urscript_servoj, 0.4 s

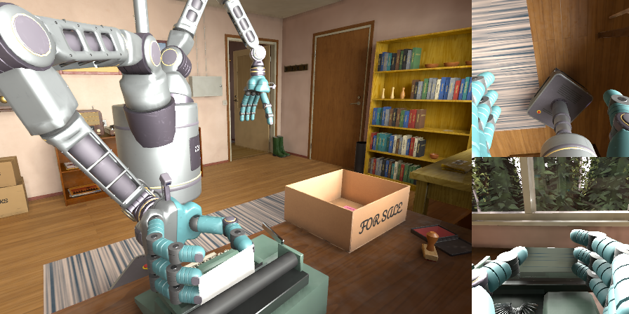R joints 92 69 15 123 130 102 -123, 392 -715 200, 74 -67 1, -67 -74 -1, 89, tips 0 -59 231, 37 49 234, 0 58 235, -37 57 234. L joints -4 13 -35 132 -20 29 112, 423 428 332, 0 0 -100, 58 -82 0, 202, tips 0 120 232, 37 -117 234, 0 -117 234, -37 -117 234. Torso joints 237. Camera 480 -1143 495, -11 96 -24, 99 11 -2
servoj([1.6139, 1.2127, 0.2663, 2.1481, 2.2673, 1.7738, -2.1508]) # right
rq_move(143) # right
set_thumb([0.000, -0.059, 0.231]) # right
set_index([0.037, 0.049, 0.234]) # right
set_middle([0.000, 0.058, 0.235]) # right
set_ring([-0.037, 0.057, 0.234]) # right
servoj([-0.0655, 0.2214, -0.6092, 2.2999, -0.3471, 0.5041, 1.9567]) # left
rq_move(0) # left
set_thumb([0.000, 0.120, 0.232]) # left
set_index([0.037, -0.117, 0.234]) # left
set_middle([0.000, -0.117, 0.234]) # left
set_ring([-0.037, -0.117, 0.234]) # left
set_torso([0.237])

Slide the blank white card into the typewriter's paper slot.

servoj([1.6329, 1.2269, 0.2815, 2.1319, 2.2557, 1.7445, -2.1569]) # right
rq_move(161) # right
set_thumb([0.000, -0.050, 0.230]) # right
set_index([0.037, 0.050, 0.234]) # right
set_middle([0.000, 0.052, 0.234]) # right
set_ring([-0.037, 0.051, 0.234]) # right
servoj([-0.0659, 0.2256, -0.6090, 2.3014, -0.3479, 0.4989, 1.9594]) # left
set_torso([0.239])
